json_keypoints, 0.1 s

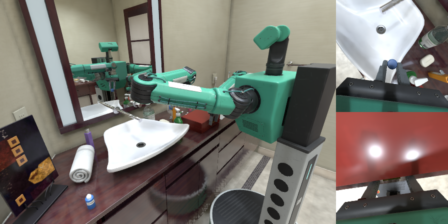R 383 35 54, 13 4 -99, 24 -97 0, 64. L 435 347 231, 24 40 -88, 86 -52 0, 24. Base. Camera -372 865 569, 80 -48 -37, -53 -85 -4
{"right": {"points": [367.0, 30.3, 172.6, 372.7, 75.5, 53.9, 393.1, -6.3, 53.6]}, "left": {"points": [406.4, 298.2, 336.7, 454.0, 335.3, 230.7, 416.5, 358.0, 230.9]}, "base": [0.0, 0.0, 0.000]}

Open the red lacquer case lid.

{"right": {"points": [366.2, 30.6, 172.9, 374.9, 63.1, 54.1, 389.0, 6.5, 54.0]}, "left": {"points": [406.0, 298.8, 336.5, 443.5, 342.0, 230.5, 426.4, 352.4, 230.6]}, "base": [0.1, 0.0, 0.000]}
